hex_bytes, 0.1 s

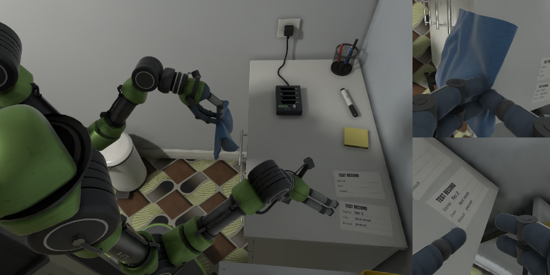R 233 792 341, 80 58 -16, 27 -58 -77, 27, tips 0 -23 145, 12 21 146, -12 21 147. L -47 708 590, 47 88 -8, 87 -48 -13, 0, tips 0 8 145, 12 -5 147, -12 -5 147. Camera 1480, -9 81 59, 99 11 0

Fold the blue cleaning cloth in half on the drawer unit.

800800800800800800C99800800800800800800800800800800800800800800800FFF800800800800800800800800800
